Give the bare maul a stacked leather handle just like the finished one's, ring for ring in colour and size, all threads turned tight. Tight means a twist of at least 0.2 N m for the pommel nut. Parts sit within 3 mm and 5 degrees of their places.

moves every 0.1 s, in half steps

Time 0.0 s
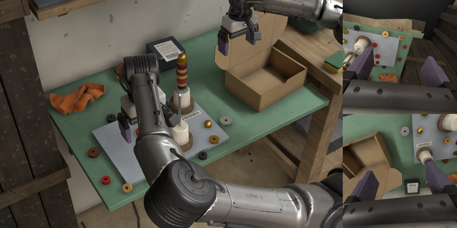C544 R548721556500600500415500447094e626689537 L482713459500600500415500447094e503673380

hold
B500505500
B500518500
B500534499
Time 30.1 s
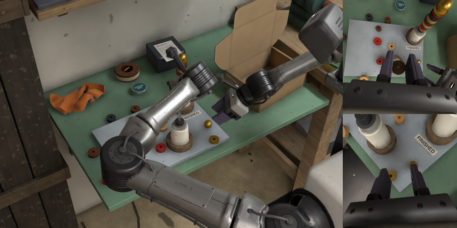C544 R533773534430571503504500600040e639708543 L502737526469572562589500545026e471709429

Le499494497
hold
L500500500
L500502500
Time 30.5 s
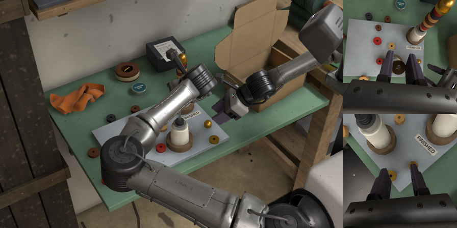C544 R533773534430571503504500600040e639708543 L502739525469572562589500545026e471709429

L500512500
L500526500
L500550500
L500572500
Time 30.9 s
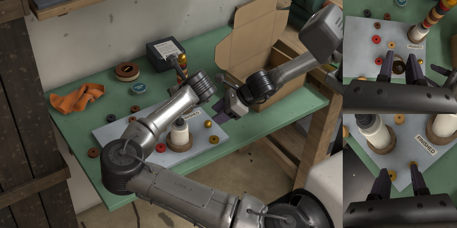C544 R533773534430571503504500600040e639708543 L502746525469572562589500545026e471712429

L500584500
L500582500e499538502
L500564500
L498542499
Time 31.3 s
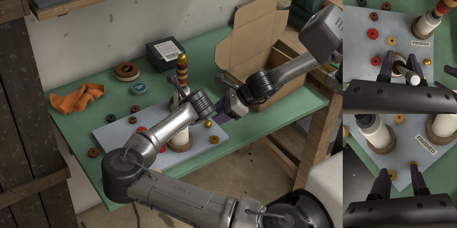C544 R533773534430571503504500600040e639708543 L502760526469572562589500545026e471720430

L500520500
hold
L500500500
hold
L500500500499500502533
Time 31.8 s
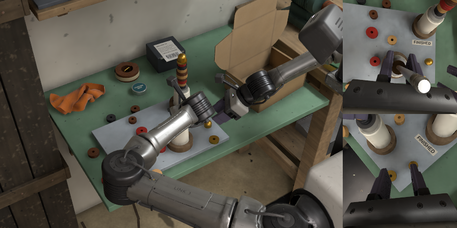C544 R533773534430571503504500600040e639708543 L502763525469572562589500545026e471721430

L500500500
hold
hold
L500502500
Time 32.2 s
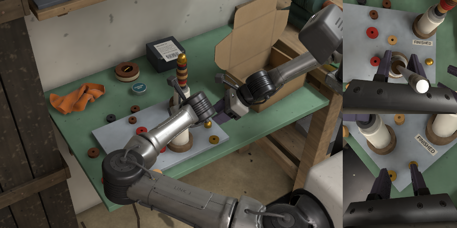C544 R533773534430571503504500600040e639708543 L502763525469572561589501545037e471721430

hold
L501500498
L503492492502506501500
L505486482503516499500
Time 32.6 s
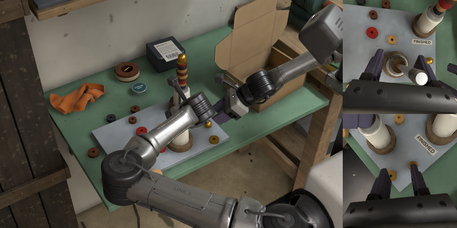C544 R533773534430571503504500600040e639708543 L503763525470572562590501543059e470721429

L503488463503534499500
L499494451504550501500
L489508452504564501500e470496405
R500500500 L483520460504570501500e477494412
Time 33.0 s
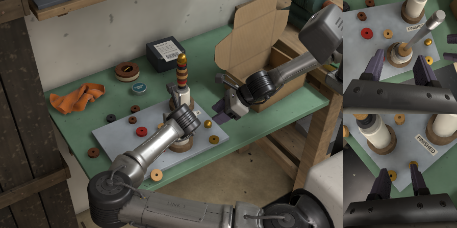C544 R533773533430571502504500600040e639708543 L502762515497570571600500504059e465721413

Re500500500 L481520475506562499500e487488436
Re500502500 L482520488506552499500e494482465
Re500500500 L482518495506546499500e498486482
L481518499504544501500e500504493
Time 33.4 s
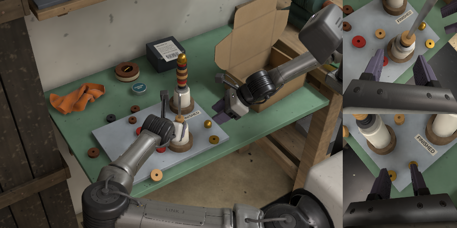C544 R533773534430571503504500600040e640708543 L498766512524567570594500467059e463718404

L482518502503542499500e499530497
L483518503504542498500e502556501
L482520505504548498500e505570511
L477528509504558498500e512580532
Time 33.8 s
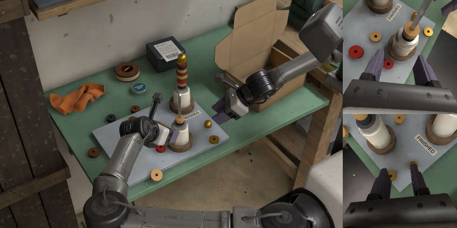C544 R533773534430571503504500600040e639707543 L493771513547565559579500438059e463728404

L476534511505566496500
L478542512505564496500
L486546510503554495500
L496538507502536497500
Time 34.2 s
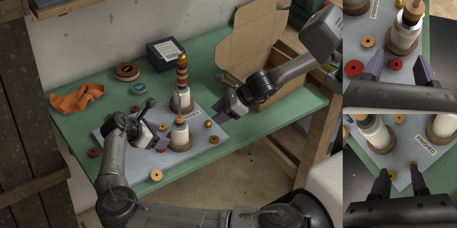C544 R533773534430571503504500600040e639708543 L490779516570562536546499411059e468740417

L502524504501520498500
L502512501
L500504500
hold
hold
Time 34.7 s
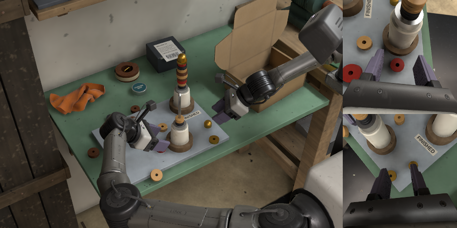C544 R533773534430571503504500600040e639708543 L490782516572561532541500409059e470742421

L502516501502500501460
L504532501502500501460
L504536501500500500460
L502528501500500500460
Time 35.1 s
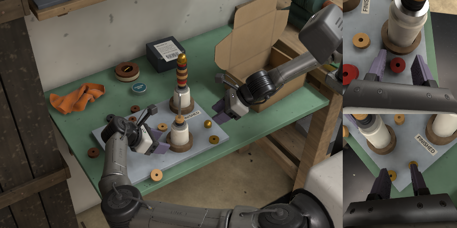C544 R533773534430571503504500600040e639708543 L490787516572561533541500409046e471745421

L499516502500500500460
L500504500500500500463
hold
hold
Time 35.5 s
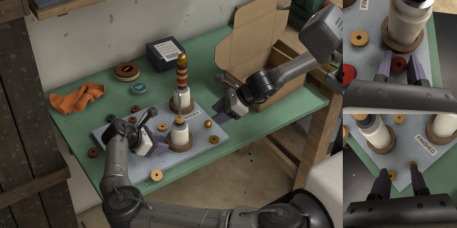C544 R533773534430571503504500600040e639708543 L490789516572561533541500409032e471746422

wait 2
L500492500
L500480500500498500500
L499458497500492500500
L498438492500488500500
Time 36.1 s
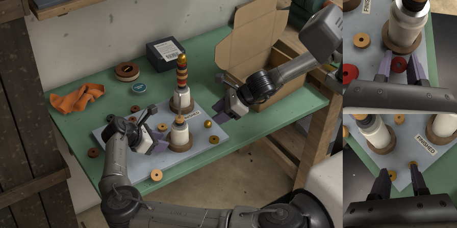C544 R533773534430571503504500600040e639708543 L491784516571561534543500410032e470744420

L498420484500482500500
L501408484500474500500
L506402484500470500500e477444444
L509400487500468500500
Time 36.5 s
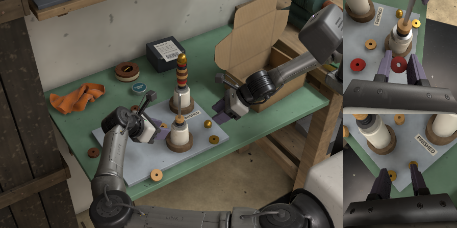C544 R533773534430571503504500600040e639708543 L491766513564562546558500419032e465734410

L513400492500466500500
L518400498499466497500
L526404508501468498500
L528410516500472500500
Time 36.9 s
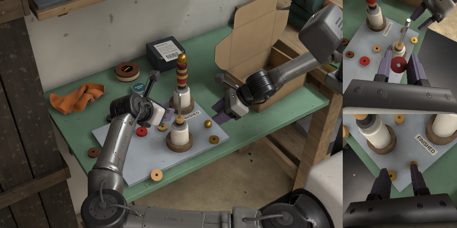C544 R533773534430571503504500600040e639708543 L494747512552562559575500433032e463723403

L528428523500480500500
L525446527500486500500e505462525
L521468523e504476522
L513482516500496500500e503486517
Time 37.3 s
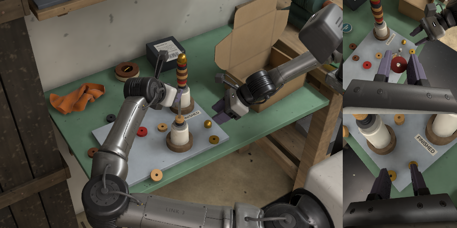C544 R533773534430571503504500600040e639707543 L500732517543562566583501444032e464715407

L506496509e502496508
Le501500503
hold
L500500500
L502500501
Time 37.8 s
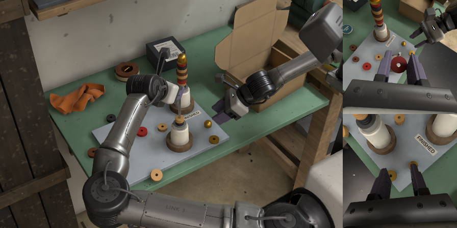C544 R533773534430571503504500600040e639707543 L501732518543562566584500445032e464715409

L508500510
L514500519
L517500526
L518500524
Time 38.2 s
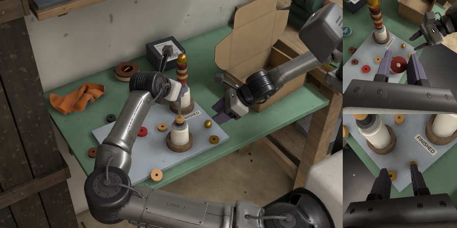C544 R533773534430571503504500600040e639707543 L503732521543562566584500445032e465714412

L513504516
L506508509
L501514503
L500518500
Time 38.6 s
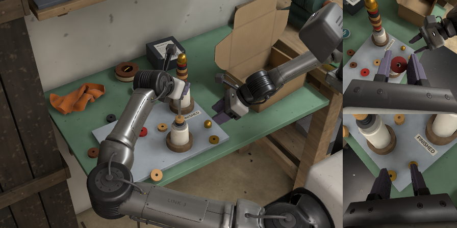C544 R533773534430571503504500600040e639707543 L505733524543562566584500445032e465715415

L500524500
L500524500
L500516500
hold
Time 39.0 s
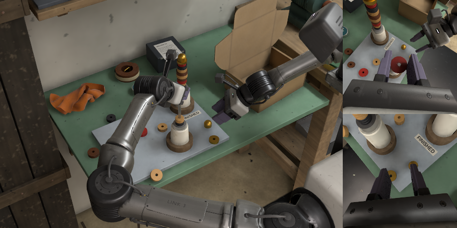C544 R533773534430571503504500600040e639707543 L505738524543562566584500445032e465717415

hold
L500500500
L500502500
L500510500
L500522500
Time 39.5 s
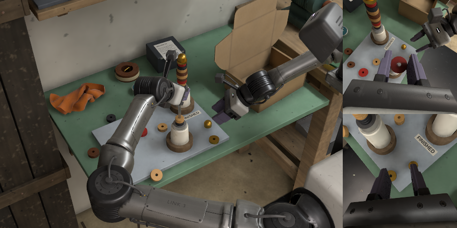C544 R533773534430571503504500600040e639707543 L505738524543562566584500445032e465717415

L500544500e499516497
L500564500e498520496
L500574500
L500572500
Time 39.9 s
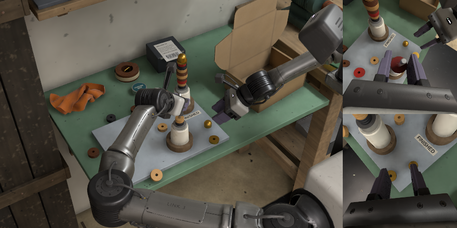C544 R533773534430571503504500600040e639708543 L505751524543562566584500445032e465722414

L500556500
L500536500
L498516499
L500506500
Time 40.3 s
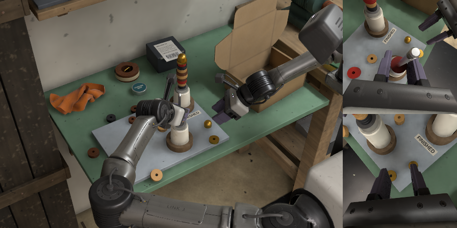C544 R533773534430571503504500600040e639708543 L505759524543562566584500445032e465726414

hold
hold
L500500500500500500527
L498502499
hold
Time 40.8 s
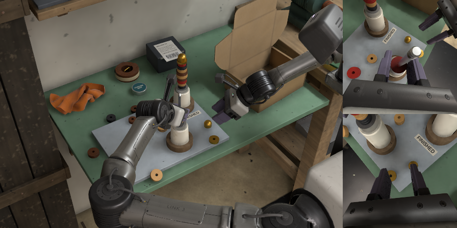C544 R533773534430571503504500600040e639708543 L505760524543562566584500445032e465726414

hold
hold
L500498500
L494492494500498500500
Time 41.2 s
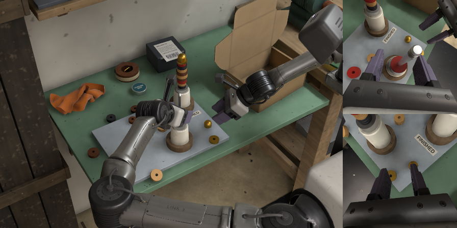C544 R533773534430571503504500600040e639708543 L505760524543562566584500445059e465726414

L487486484500496500500
L468484472500490500500
L450488467497484501500
L431502473497476501500
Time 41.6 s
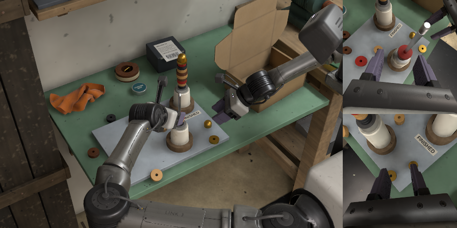C544 R533773534430571503504500600040e639708543 L497757518537562569588500453059e464724407

L423520489497470501500
L422534513496466502500
L427538533496464502500e503494524
L437536547496462502500
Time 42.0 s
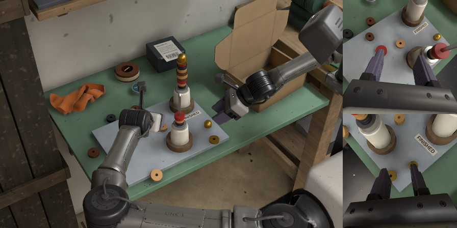C544 R533773534430571503504500600040e639708543 L481764522518565574597500477059e463724406

L446530555496460502500
L455528564497460501500
L462526568496460499500
L467522572496460499500
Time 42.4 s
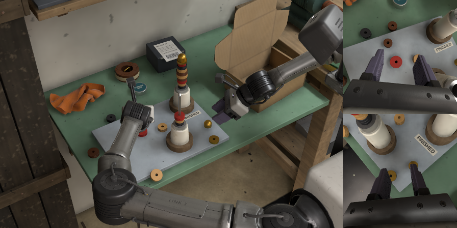C544 R533773534430571503504500600040e639708543 L472769533499567575600500501059e466725418

L470518574497460501500
L475520577497460501500
L479522582496460499500
L479526589496462499500e566514607
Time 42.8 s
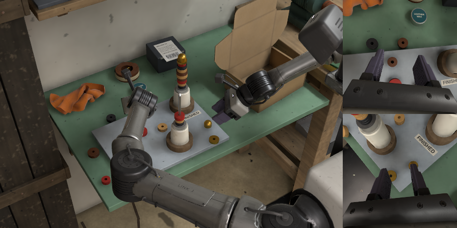C544 R533773534430571503504500600040e639708543 L466774551476569568594500533059e474728436

L482532592496464499500e583518618
L487540578497470501500
L492546559498476499500
L493538536498486499500
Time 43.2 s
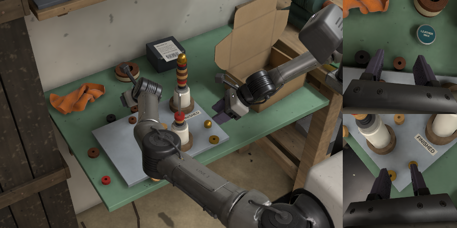C544 R533773534430571503504500600040e639708543 L463782565465571562587500550059e491733457

L497526519500494500500
L497512508
hold
hold
hold
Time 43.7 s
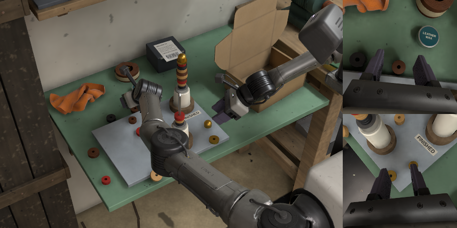C544 R533773534430571503504500600040e639708543 L462785568463571561585500552059e497736462

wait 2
L502500501
hold
L502500501500498500500
hold
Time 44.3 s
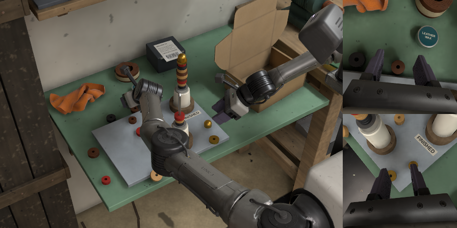C544 R533773534430571503504500600040e639708543 L462785568463571561585500552059e497736462

hold
L503518499500500500460
L504534501500500500460
L504538501500500500460
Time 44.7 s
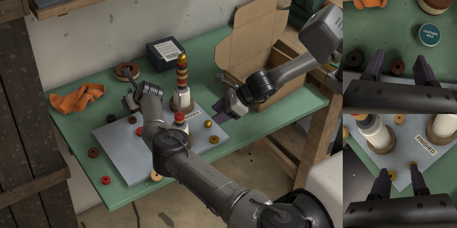C544 R533773534430571503504500600040e639708543 L463787568463571560585500553059e498738462

L502526501
L500514500500500500460
L500504500500500500460
L500500500500500500463
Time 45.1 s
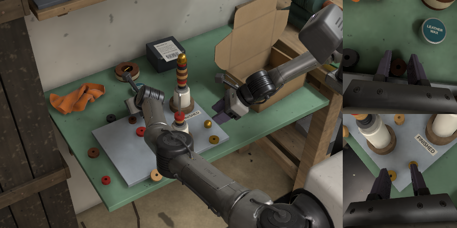C544 R533773534430571503504500600040e639708543 L463792568463570560585500553032e500740463

L500500500
hold
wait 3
L498500499
hold
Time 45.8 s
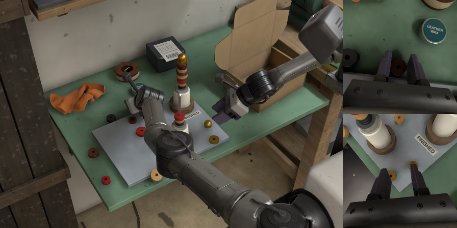C544 R533773534430571503504500600040e639708543 L463792568463570560585500553031e500740463

hold
hold
L500490500500502500500
L502476497500504500500
L509454487500510500500
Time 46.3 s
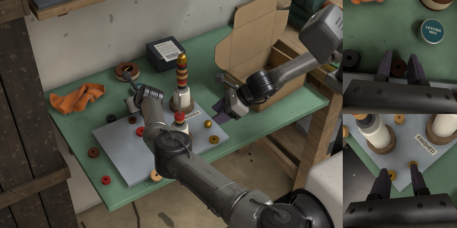C544 R533773534430571503504500600040e639708543 L463790568463570561586500552031e498738462

L515436474498518499500
L520424456498526499500
L522420442500534500500
L523422436500538500500
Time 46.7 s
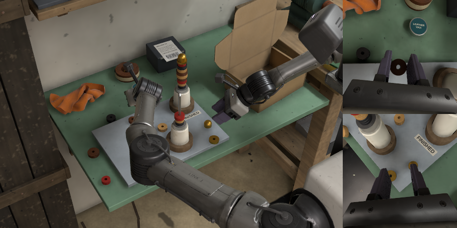C544 R533773534430571503504500600040e640708543 L467777561472571565592500539031e482729448

L521428437498538499500
Re500498500 L520434441498540499500e454464428
L519438443500540500500e462470431
L521438444501540498500e467478437
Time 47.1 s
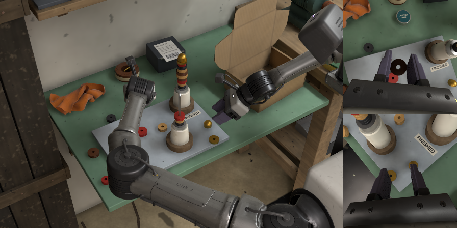C544 R533773534430571503504500600040e639707543 L471761547493571570600501509031e472722432

L522440442501540498500e472484441
L525440445500540500500
L531440443500540500500
L539440445498540499500
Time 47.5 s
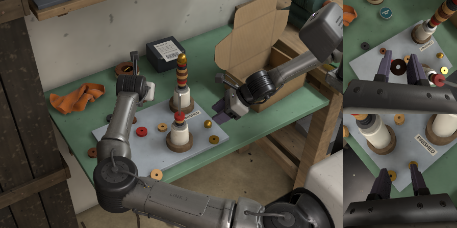C544 R533773534430571503504500600040e639707543 L477748535514571570598501480031e467718421

L549440444498540499500
L566442448500538500500
L579448454500536500500
L581462465498530499500
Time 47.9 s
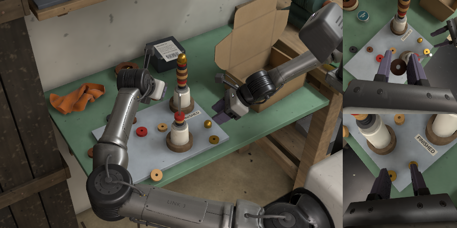C544 R533773534430571503504500600040e639707543 L490736523531571563589501455031e465716414

L570472477498522499500
L552482487501514498500
L533490493
L516498498500502500500
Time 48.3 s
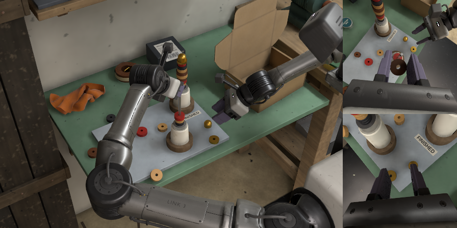C544 R533773534430571503504500600040e639707543 L501732520539571559584500445031e465714414

hold
L500500500
hold
L502500501
L506500509
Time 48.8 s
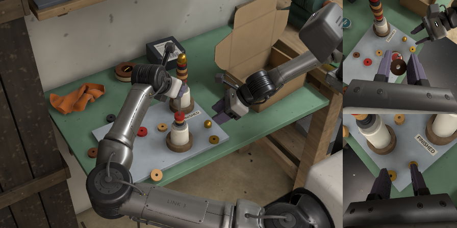C544 R533773534430571503504500600040e639707543 L502732520539571559584500445031e465714414

L512498518
L516500523e507492522
L516502523e507492522
L511504517
